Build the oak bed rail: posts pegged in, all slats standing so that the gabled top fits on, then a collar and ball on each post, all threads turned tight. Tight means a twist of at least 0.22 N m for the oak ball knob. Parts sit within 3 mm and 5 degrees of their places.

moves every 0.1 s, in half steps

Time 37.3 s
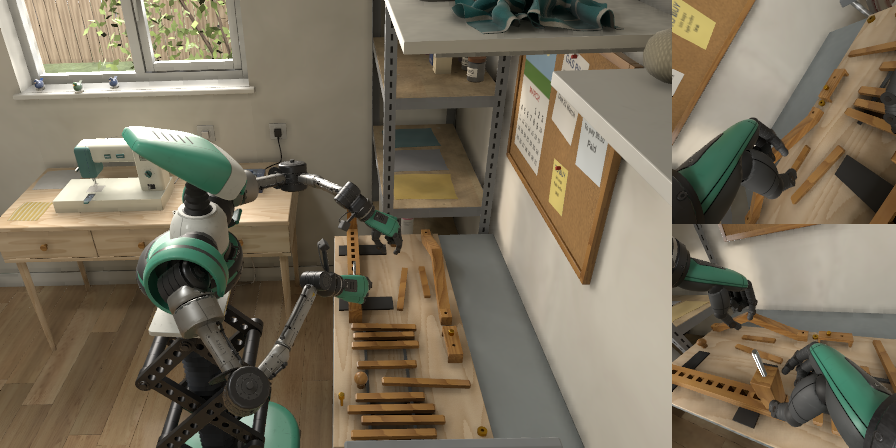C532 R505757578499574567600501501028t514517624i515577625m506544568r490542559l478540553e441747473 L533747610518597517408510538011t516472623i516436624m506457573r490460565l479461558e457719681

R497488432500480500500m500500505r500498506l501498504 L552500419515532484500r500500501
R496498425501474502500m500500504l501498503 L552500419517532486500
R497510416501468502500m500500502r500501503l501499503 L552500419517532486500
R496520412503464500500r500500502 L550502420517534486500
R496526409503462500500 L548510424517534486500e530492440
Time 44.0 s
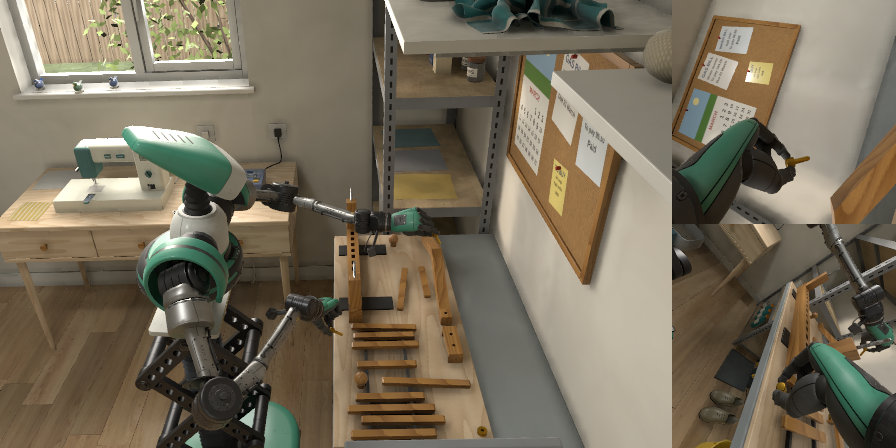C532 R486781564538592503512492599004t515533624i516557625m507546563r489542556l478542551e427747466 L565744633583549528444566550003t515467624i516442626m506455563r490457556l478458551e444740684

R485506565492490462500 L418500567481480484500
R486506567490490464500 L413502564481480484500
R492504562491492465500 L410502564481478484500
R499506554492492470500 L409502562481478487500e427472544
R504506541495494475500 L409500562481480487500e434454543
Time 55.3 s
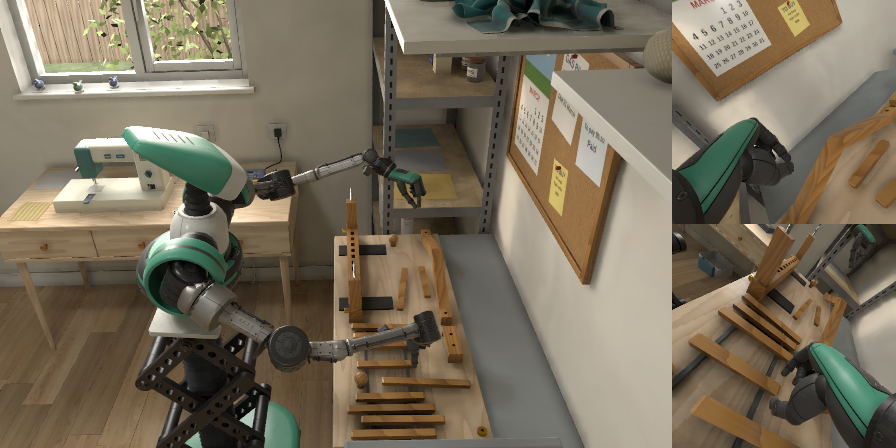C532 R543781534501600500501500600022t515521624i515573626m506543574r490540566l479540559e465735494 L556742675535589470417544534000t515460625i516446626m506456574r490460566l479461560e439732692

L401494526499510483500t500493498i501507498m500500499r500500499l500500499
L414496523498508486500t501488496i502511496m500500497r500500497l501500497e401476545
L423498521498506488500t501495499i501505499e411464537
L433498517499506490500t501496499m500500497r500500497l501500497e423472524
L439496512499508490500m500500497r500500497e438502508
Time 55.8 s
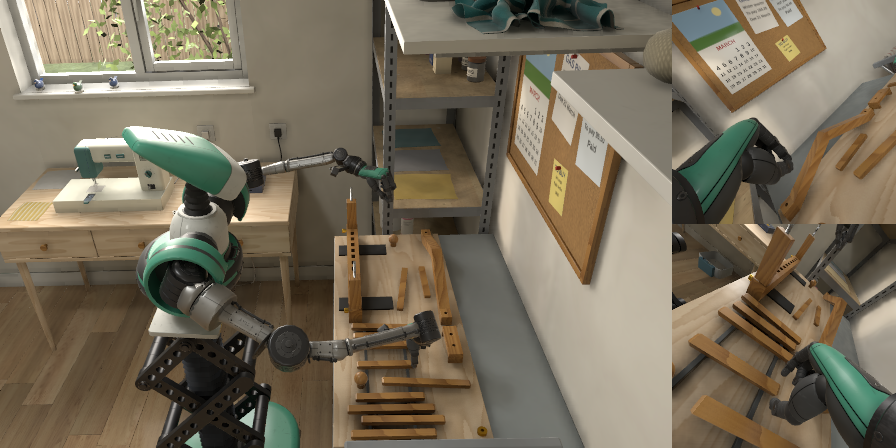C532 R543781534501600500501500600022t515521624i515573626m506543574r490540566l479540559e465735494 L534740681545583468427555540000t515458625i517447626m506456571r490460563l479461556e413726703

L441496514498508488500m500500497r500499498l500499498e447540493
L429498519498506488500e445570479
L410498527498506486500e435584466
L394498533499508483500e430582458
L386498536497510481500i501504498e433574452
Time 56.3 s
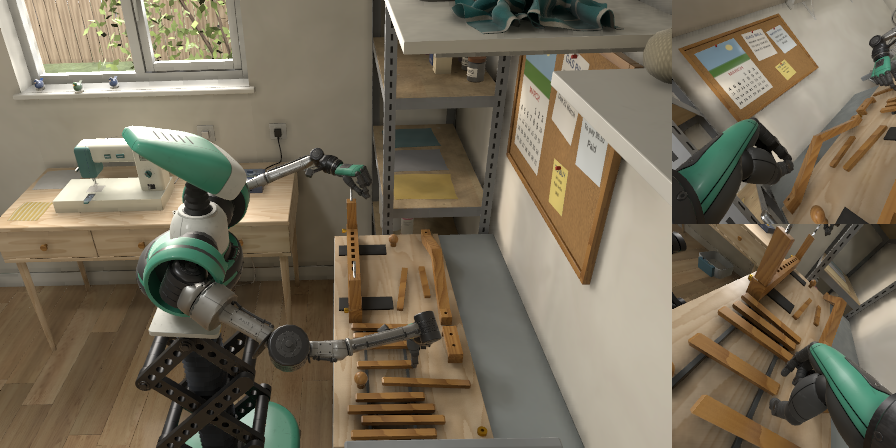C532 R543781534501600500501500600022t515521624i515573626m506543574r490540566l479540559e465735494 L514739686554576464438565544000t515458625i517447626m506456568r490459561l479460555e397743697

L388496535497510481500e440560451
L390498534500510482500t500496498e446550452
L391498533500510482500e455542454
L394500533499510483500i500504499e462534456
L404508529497510481500e472528461
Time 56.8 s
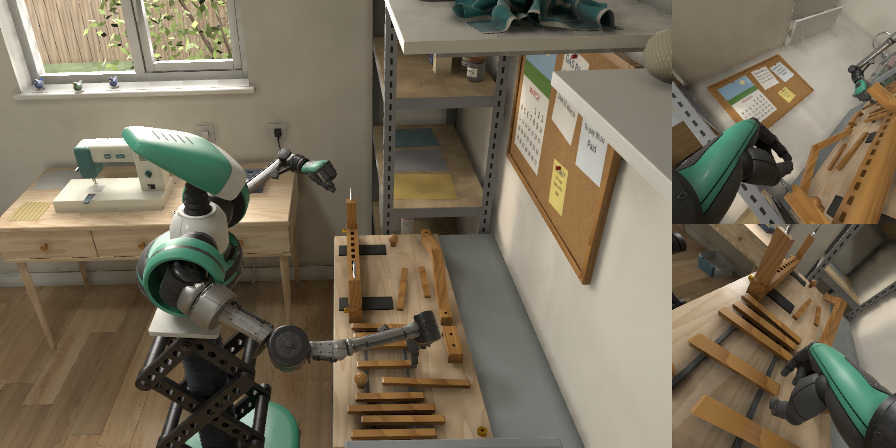C532 R543781534501600500501500600022t515521624i515573626m506543574r490540566l479540559e465735494 L485737695565564459455575548000t515458624i517447625m506456568r490459561l479460555e383756684

L424524525497510481500e483526467
L449546520499512480500i501504499e498526473
L478564514499512480500e513524478
L501582510497510481500e526524481
L521598506499510480500e539524487
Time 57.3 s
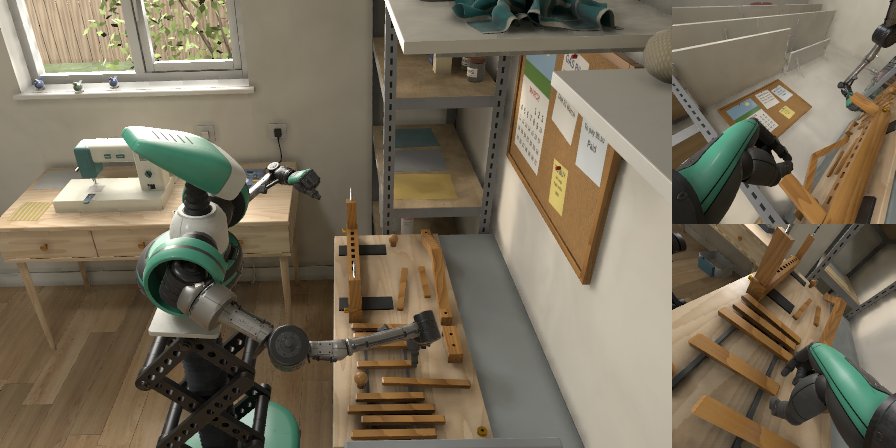C532 R543781534502600500501500600022t515521624i515573626m506543574r490540566l479540559e465735494 L475749700572550452475583550000t515458624i517447626m506456568r490459561l479460555e383763677

L533606501500510482500e550520494
L537606500500510482500e555510503
L538600502500508482500t500497499e559502510
L539590503501506483500
L538574502501506486500
